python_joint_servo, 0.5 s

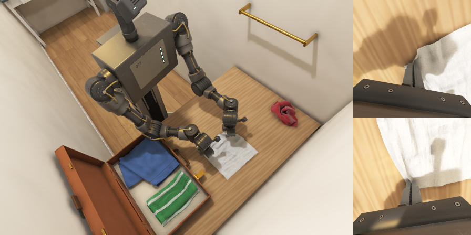R joints 22 -8 -30 81 38 -104 93, 514 -66 800, 1 9 -100, 99 -16 0, 2. L joints 28 -8 -4 73 -54 -101 -77, 555 127 797, 8 7 -99, 68 -73 0, 2. Torso joints 810. Base. Camera 749 -359 1927, -41 28 -87, 74 66 -14
right.servo_j([0.392, -0.137, -0.515, 1.411, 0.655, -1.815, 1.628])
right.gripper.move(0.002)
left.servo_j([0.481, -0.133, -0.071, 1.268, -0.945, -1.770, -1.343])
left.gripper.move(0.002)
torso.move(0.810)
base.move(0.000, 0.000, 0.000)

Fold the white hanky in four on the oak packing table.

right.servo_j([0.370, -0.125, -0.533, 1.447, 0.662, -1.824, 1.636])
right.gripper.move(0.015)
left.servo_j([0.456, -0.139, -0.042, 1.304, -0.958, -1.791, -1.358])
left.gripper.move(0.015)
